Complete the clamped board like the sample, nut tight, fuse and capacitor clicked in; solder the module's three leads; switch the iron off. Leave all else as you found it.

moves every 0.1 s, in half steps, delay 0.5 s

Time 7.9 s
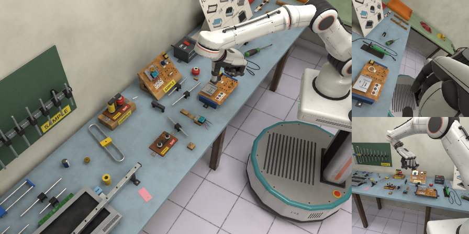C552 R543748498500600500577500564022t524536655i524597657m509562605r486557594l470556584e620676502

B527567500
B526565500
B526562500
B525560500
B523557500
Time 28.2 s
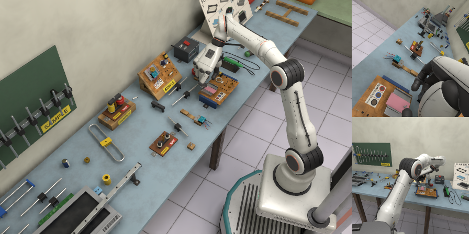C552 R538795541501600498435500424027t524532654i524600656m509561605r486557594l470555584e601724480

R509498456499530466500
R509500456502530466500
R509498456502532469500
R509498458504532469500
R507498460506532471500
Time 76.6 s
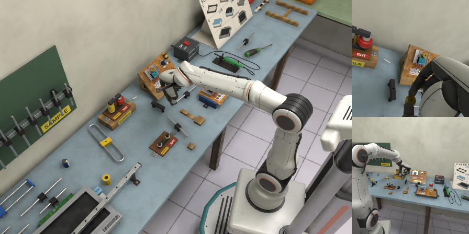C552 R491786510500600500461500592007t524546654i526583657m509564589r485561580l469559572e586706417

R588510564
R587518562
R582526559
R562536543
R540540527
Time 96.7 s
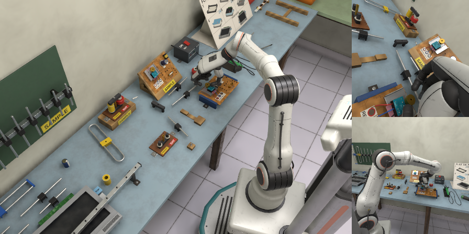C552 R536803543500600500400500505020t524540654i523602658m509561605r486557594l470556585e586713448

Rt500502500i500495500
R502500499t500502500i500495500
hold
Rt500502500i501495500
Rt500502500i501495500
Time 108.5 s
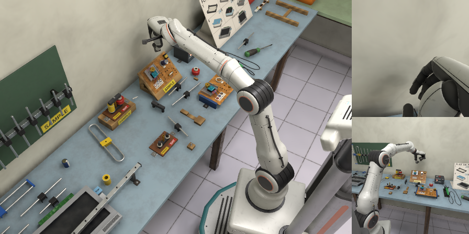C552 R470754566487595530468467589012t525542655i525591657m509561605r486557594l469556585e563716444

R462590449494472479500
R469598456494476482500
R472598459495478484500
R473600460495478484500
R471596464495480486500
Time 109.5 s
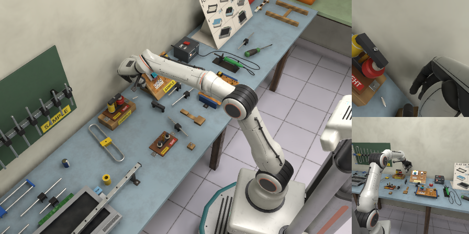C552 R447793536517595528415499553012t525542655i525591657m509561605r486557594l469556585e551722443

hold
hold
hold
R503496500
hold
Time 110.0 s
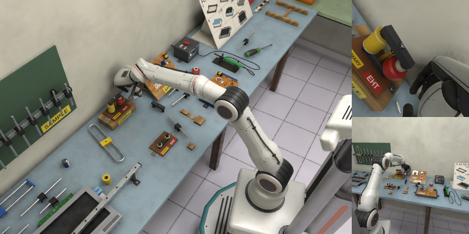C552 R443805535519594527412504548012t525542655i525591657m509561605r486557594l469556585e545727446

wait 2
R507516502
R512534506500502500500
R514546509500504500500
R512544509500504500500
R510540507
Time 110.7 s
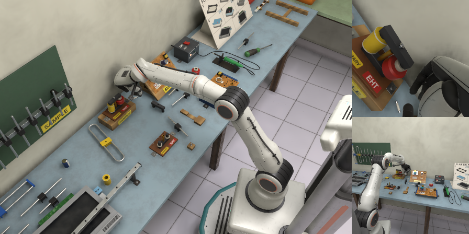C552 R443804535519594527412504548012t525542655i525591657m509561605r486557594l469556585e545727446

R509532506
R505516504
hold
hold
hold
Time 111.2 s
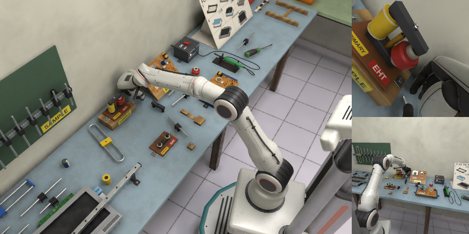C552 R445814537520594527414504550012t525542655i525591657m509561605r486557594l469556585e545727447

Rt500507500i500497501
Ri500496501
hold
Ri501496501
Rt500501500i501496501
Rt500502500i501496501
Rt500503500i500496501
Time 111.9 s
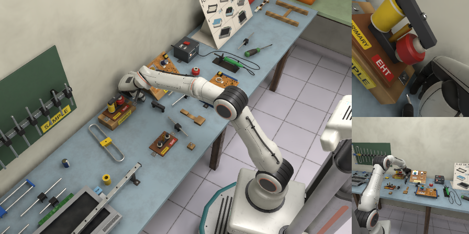C552 R446817538519594527413503550010t525544655i525589656m509561605r486557594l469556585e545728448

Rt500503500i500496501
Rt500504500i500495501
Rt500504500i500495500
Ri500495500
Rt500504500i501495501
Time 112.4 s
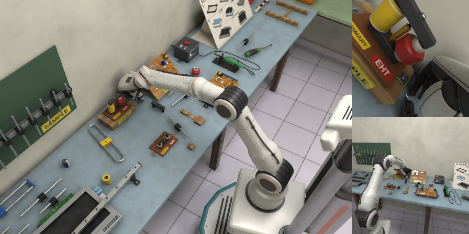C552 R446817538519594527414503550001t525550655i526584656m509561605r486557594l469556585e545728448

Rt500500499i500500501
Rt500502498i500498499m500501499r500500498l501500499
Rt500503498i500498498m500500496r500500496l501500496
Rt501505498i501495498m500500495r500500496
Rt501506498m500500495r500500496l501500496
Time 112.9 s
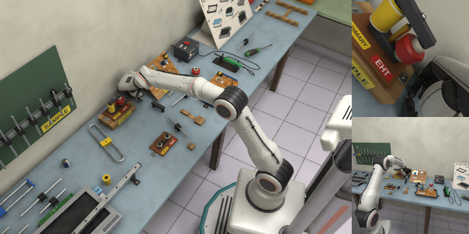C552 R446817538519594527414503550000t525555655i526578656m509561605r486557594l469556585e544728448

Ri501494498m500500495r500500496l501501496
Rt501507497m500500496r500500496
R503500498i501493497m500500496r500501496l500501497
R501494494m500500496r500501496l500501497
R500486493m500500496r499501496l500501497
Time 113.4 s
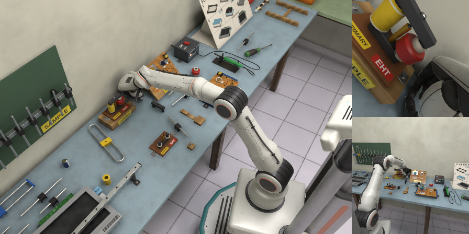C552 R446817538519594527414503550000t524556654i526577656m509562601r486557590l470556581e544728448

R497478492t501508497m500500496r499501497l500501497
R496470491t500504498i500497498m500501497r499501497l500501497
R494462489t500505498i500496498m500502498r500502498l500501498
R493456488i501495498m500502498
R493458488t501506497i501494497r500502499
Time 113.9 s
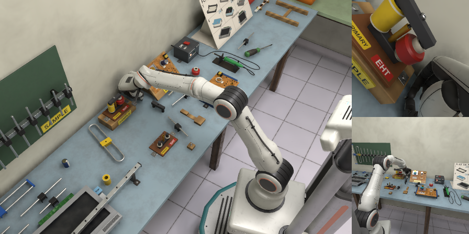C552 R446816538520594527414504550000t524556655i527576656m509562595r487558584l470558576e545728448

R496468491r499502499
R498484497
Rt501504498i501496498m500501498r499502498l500501499
Rt501500500i501500500m500500499r500501499
Rt500500499i501500500m500499503r500499502l501499502
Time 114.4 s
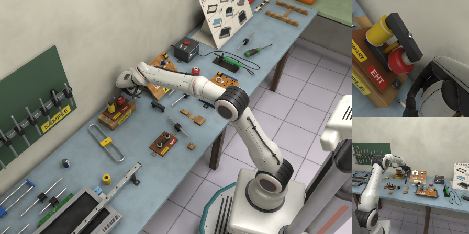C552 R444808535520594527414504550000t524558654i527575656m509564590r486559580l469559573e545727446

R502496499t500499500i500501500m500498505l501498503
Rt500494500i499506500m500499508r500500505
Rt500489501i498511500m500500508r501495507l500499506
Rt500489501i498512501m500500509r501497510l501497510
Rm500500504r500499504
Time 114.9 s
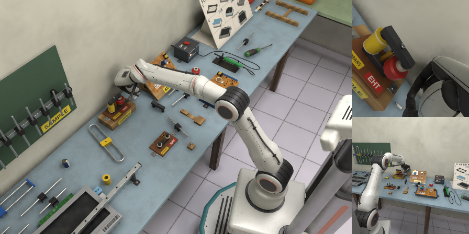C552 R443805534520594527414504550000t525558654i527575656m509565588r485562579l468560572e545726445

Rt500497500i499503500m500500503r500500503l501498504
Rm499500503r500500503l500500502
Rr500500503l501500501
R503504500501502502500m500500503r499500503
R507514502504502502500m500500502
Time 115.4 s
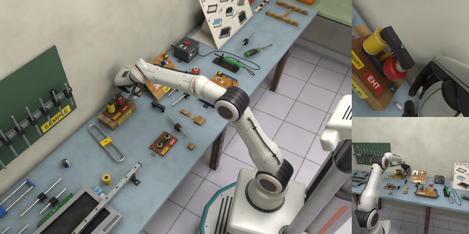C552 R443804534520594527414504550005t525548655i526586656m509563599r486556588l469557580e545726445

R510520503506500501500
R507522502506500501500m500500501
R507522502506502501500
R508524504506502501500t500501500m500500501
R508522504504500499500
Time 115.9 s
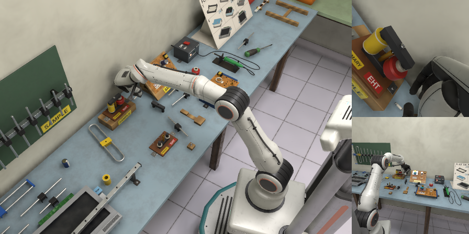C552 R443805534520594527414503551010t524545655i525589657m509562604r486557593l470555585e545726445

R506522505503500500500
R506522505
R506522505
R505516504
hold
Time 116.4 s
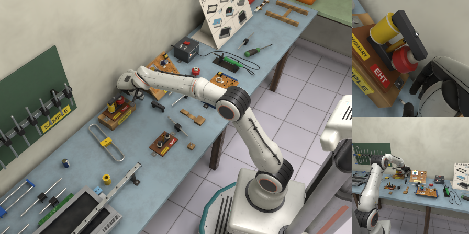C552 R445811536519593531414500552010t524545655i525589657m509562605r486557594l470555585e546725445

R503502500
Rt500503499i500498499m500500498r500501498l500500498
Rt501505498i501495498m500499495r500500496l501500496
Rt501506498i501494498r500500496
Rm500500495r500500496l501501496
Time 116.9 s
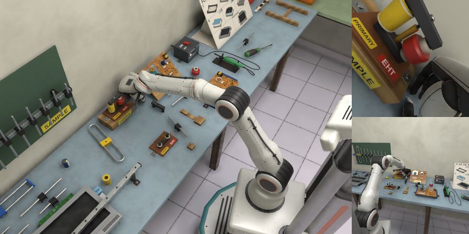C552 R446817537519593532414499552008t525545655i525589656m509562605r486557594l470555585e545726445

Rt500503499i500497500m500500495r500500496l501501496
Rr500501496
Rt500502500i500498500m500500496r500501496l500501497
Rt500502500i500498500m500500496r500501496l500501497
Rt500502500i500497500m500500496r500501496l500501497
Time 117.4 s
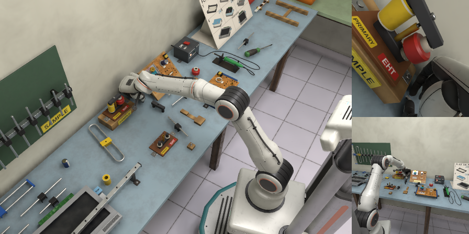C552 R446817537519593532414499552000t525551653i526584654m509561601r486557590l470555581e545726446

R505498496502500499500t500502500m500501496r500501496l500501497
R513498488502504499500t500502500i500498500l500501497
R519498478502508499500t500503500i500498500m500502498r499502498l500501498
R515498484502506499500i500498500m500502498l500501499
Rt500502500i500498500r499502499
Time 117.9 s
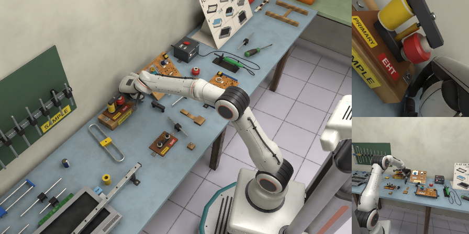C552 R446817537519593532414500552000t525554652i526581654m509561593r486558584l470557576e545726446

Rt500503500i500497500r500502499
R503498498t500500501i500499501
R510500490500504500500m500499502r500500501l501499502
R516502481502510499500t500501500i500499500m500499503r500499502
R518504477502514499500t500502499r500500501
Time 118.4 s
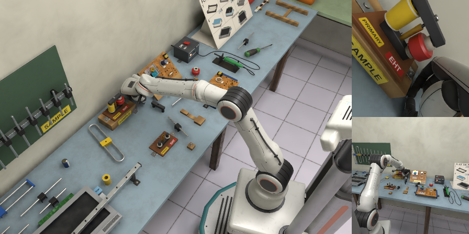C552 R449817534521592533417499555000t525556653i526578654m509564589r486560580l469559572e547724443

R519504476500516500500i500498499m500501500l501500500
R520502477497520500500r499501498l500501499
R519502476497522500500t500503499i500497499m500501498
R518502477495524504500t500503498
R519502476494526505500t501504498i501496499l501500499
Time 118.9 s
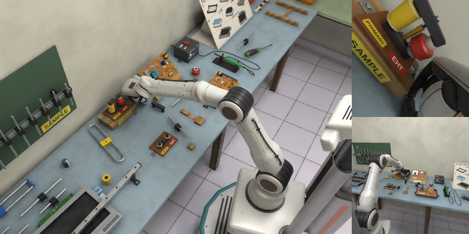C552 R451817532523592532419499559000t525556654i526578655m509563591r486560581l469558574e548723442

R518502474490526510500
R515502474488524514500
R514502475484522519500
R514504475481522524500
R512504473478518531500
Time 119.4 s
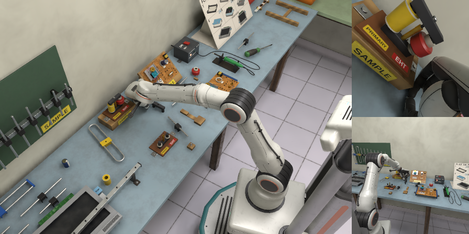C552 R456817526526593525432499574000t525557654i526578655m509564589r485561580l469559573e549721438

R511504474476512535500
R510506477479506536500t500503499
R507506482481502532500t500502500i500498500m500499502r500500501l501499502
R504506489487500520500m500499504r500499503l501499503
hold
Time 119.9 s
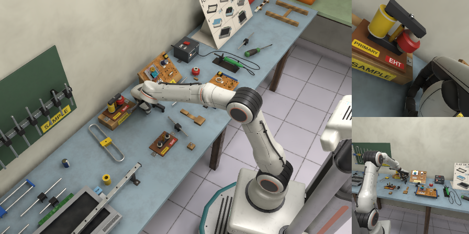C552 R458817518511599508449499586000t525557653i527578656m509564589r485561580l469559572e553718436

Rt501503499i500497499m500499503r500499503l501499502
hold
hold
Rt501504498
Rt501503498
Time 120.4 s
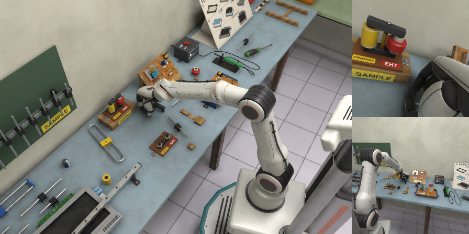C552 R458817513487599494452499588000t524556654i526578656m509563592r485560581l469558574e563713434

R503506498t500501500i500499500
R503504498t500499500i500501500l500501500
Rl500501500
R504502499t500497500i500502500l501500500
Rt500497500i499503500l500499500
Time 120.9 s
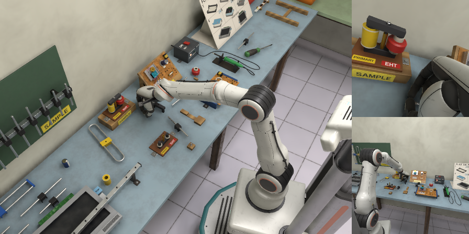C552 R458817513487599493452499588000t524556655i526578656m509562594r486559583l469558576e563713434

R503500498t500494500i499506500m500500501r500500501l500499501
R502498499t500492500i499508500m500498504r500498505l501498504
R502496499m500499507r501497507
Rm500500507r501497508l501498504
Ri500501501m500501506r500499507l501499503
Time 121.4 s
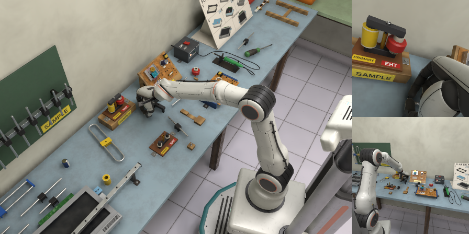C552 R458817513487599493452500588000t524554655i526579656m509562594r485559583l469558576e563713434

R502498499r500500507
Rm499500503r499502506l501500502
R503500500r499502505l500500502
R506502505500492500500
R510502510502482499500r500501502l500501501
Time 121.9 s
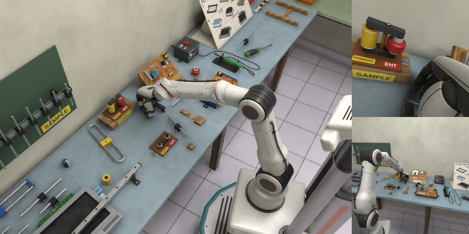C552 R458816513487599493453500588008t524546655i525588656m509561601r487556591l469555581e563713434

R512506509500482500500r500501501
R509512506498488501500r500501500
Rr500501499
hold
R504510499r500499500
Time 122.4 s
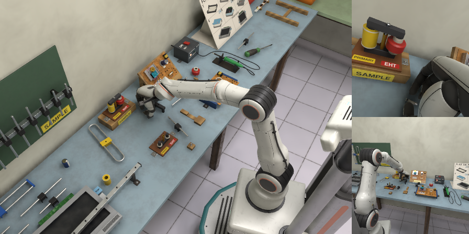C552 R459816513488599493449499586008t524545655i525588657m508561605r485557597l469555584e563713434

Rr500499500
Ri500499500
Rt500505500i500495500
R503508498498500501500r500499500
Ri500494500
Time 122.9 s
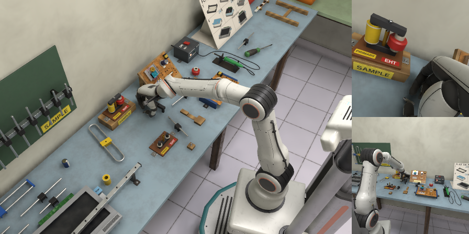C552 R460817515489599493442499582008t524545655i525588657m508561605r486558595l469556584e564713435

Rt500503500i500494500
Ri501494499r500500501
Rt500503500i501494499m500501501
Rt500504500i501494499
Rt500504500i501495500
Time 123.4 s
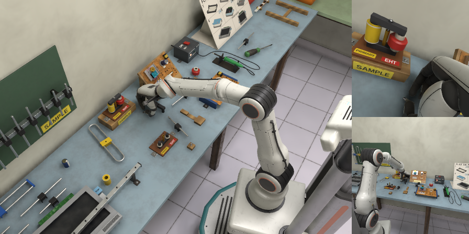C552 R460817515489599493442499581002t524550655i525585657m508561605r486557593l469556584e564713435

Rt500504500
Rt500500499i500499499
Rt501503498i500497498m500500498r500500499l501500499
Rt501505496i500494496m500499495r500500496l501501496
Rt501507496i501493496
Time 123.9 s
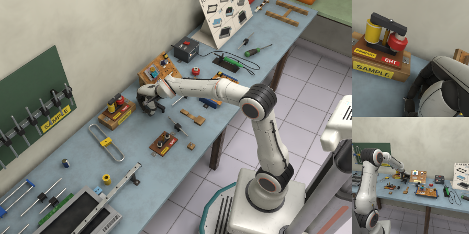C552 R460817515489599493442499581000t524554655i527576657m509562605r486557593l469556584e564713435

Rm500500495r500500496l501501496
Rm500500495r500500496l501501497
R504500499r500501496l501501497
R503492498m500500496r500501496l500501497
R502486499t502508496m500500496r500501496l500501497
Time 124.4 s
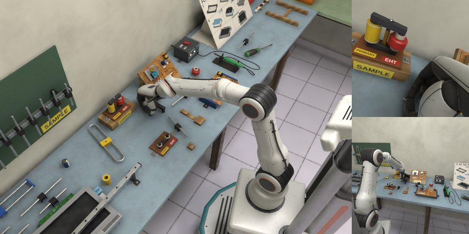C552 R460817515489599493442499582000t524554655i526576656m509561602r486557591l470556582e564713435

R500480500t502506497i501496498m500500496r500501496l500501497
R502480499t502504498i500498499m500501496l500501497
R502482499m500502498r499502498l500500499
R502486499r499502500
hold
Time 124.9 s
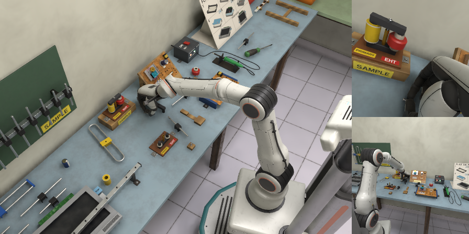C552 R460817515488599492442500582000t523554655i527575656m509562595r486558585l470558576e564713435

hold
hold
hold
R503472500
R507444502
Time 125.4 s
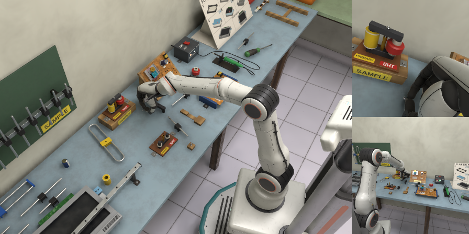C552 R460812515488599492442499582000t524554655i526576656m509563591r486560581l469559574e565712434

R526428508500498500500m500500501l501500501
R551430514499496498500
R572436523499494498500i501497499l501500500
R587448530500492500500t501505497i501496498m500500499r500500499l500500499
R596462531498492501500t500505498i501495498m500501498r500501498
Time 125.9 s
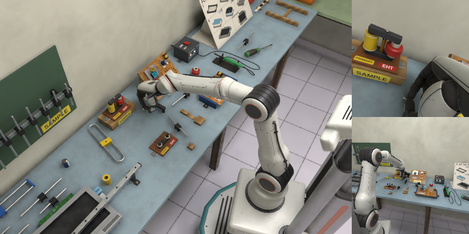C552 R460809515488599493442499582000t524554655i526576656m509563591r485560582l469559574e566712434

R601472532499492498500r500501498l500501499
R601482532499492498500t500505498i500495497r500501498l500501499
R602490533499492498500t501506498i501494497m500500499
R604494535499492498500
R602498533499492498500
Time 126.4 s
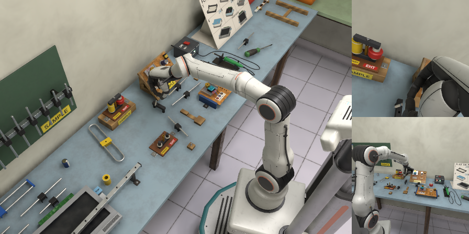C552 R478792520488599492438499579000t525556653i527574656m509563591r486560582l469559574e576708429

R601500532499492498500t501504498i501496498m500501498r500501498l501500498
R601500532499492498500t499500500i500499500m500500499r500501499l501500499
R602500533500492497500t500499500i499500500m500499503r500499502l501499502
R602502533500492497500i500500499m500498505r500498504l501498504
R602506533499492498500i500500499m500499506r500498505l501498504
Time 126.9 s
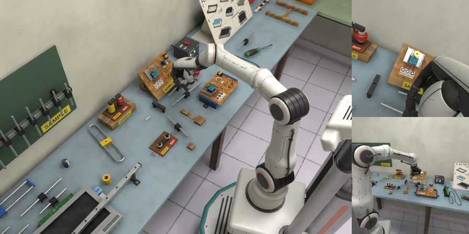C552 R505789529489599491433499574000t525557654i527573656m509564589r486561580l468560573e585706425

R602508533499492498500m500499504l501499503
R602510533499492498500t501504499i501497499m500500503r500499502l501499502
R601516532499492498500t501507497i502494497m500501500r500500499l501500500
R598524531499492498500i501494497m500501497r500501497l500501498
R589532528499492498500t500501499i500498499m500500496r500501496l500501497
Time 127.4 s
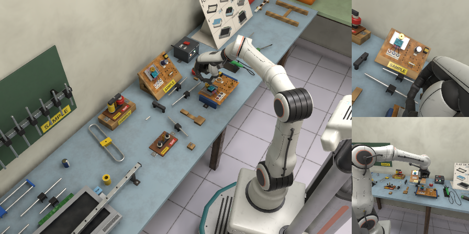C552 R533789538490599491427499568000t525555654i527574656m509563592r486560582l469558574e589706426

R563542520t499499500i499500500m500500497r499501498l500501498
R533546510t500499500m500500501r499500501l501500501
R510530503m500500503r500499503l501499503
Rm500499504r500499503
Rt500502499i500498499m500499504r500499503l501499502
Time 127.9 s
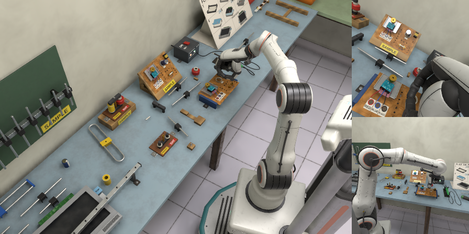C552 R560793547490599490422499563000t525557653i527574656m509563593r486560583l469558575e592708435

R500498497t501505498i501496498m500500501r500500501
R499496498t501506497i501495497m500501499r500500499l500501499
R491476494t500502499i500500499m500500501r500500501l500500501
R476454488t500493500i499510500m500501505r500500503l501499505
R446450475503500498500t500488502i498516501m499501506r500501506l500499505
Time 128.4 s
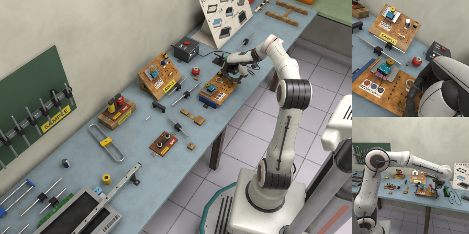C552 R567801549491599489421499562000t524555654i527574656m509562595r486559584l469557577e594710441

R420462463502502496500t500489502m499501505l500500504
R406474455502502496500m500500503r500500503l500500503
R404482455503502498500m500500503
R401488454503504498500r500499502
R401490454503504498500m500499502l501499501
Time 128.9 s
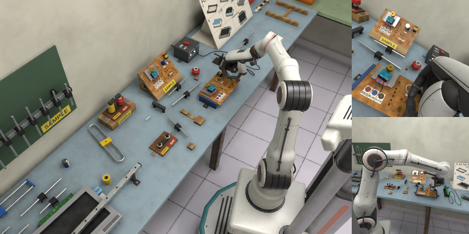C552 R564795548491599490421499562000t525554653i526579655m509563598r486559587l470556580e594709439

R401494454m500499502r500499501
R404496455503502500500r500499501
R404498455504504499500r500499501
R402498453504504499500
R402500453504502499500
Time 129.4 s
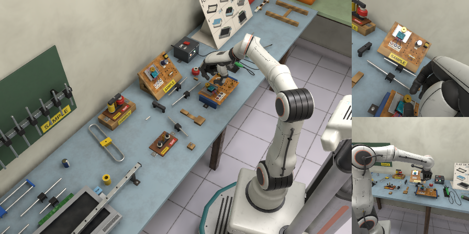C552 R538789536495600492423501564011t524545655i525590657m509563603r486559592l469556584e590706426

R402502456504502499500
R402506456503504500500
R405510456503504500500
R405516456503502500500
R405524456502502499500
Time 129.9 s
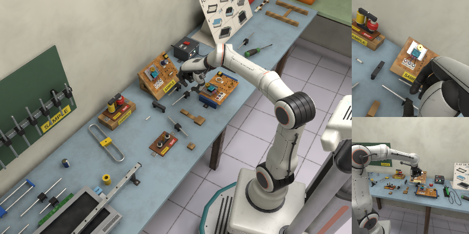C552 R511789524497600495425501566010t524545655i525590657m509562605r486558593l470555585e588706420

R410536457502504499500
R417546460504504499500
R434548469
R454540479
R480524490
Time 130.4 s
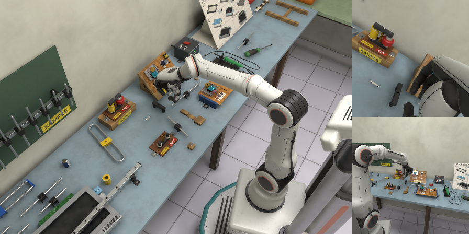C552 R484792513499600498427501568010t524545655i525590657m509562605r486558593l470555585e583706422

hold
hold
R503498500
R500502500
R497518500
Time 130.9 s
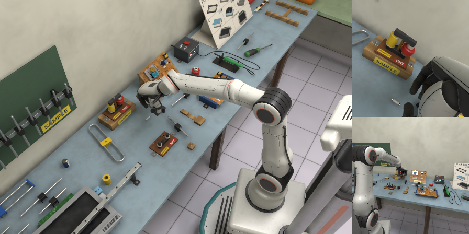C552 R466803504501600500429501570010t524545655i525590657m509562605r486558593l470555585e573709426

R493536498500502500500
R490548497
R493548498
R497544500
R500532500
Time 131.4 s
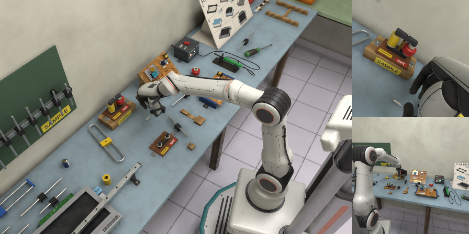C552 R465804504500600500429500570010t524545655i525590657m509562605r486558593l470555585e572709427

R502516499
hold
hold
Rt500505500i500498501
hold
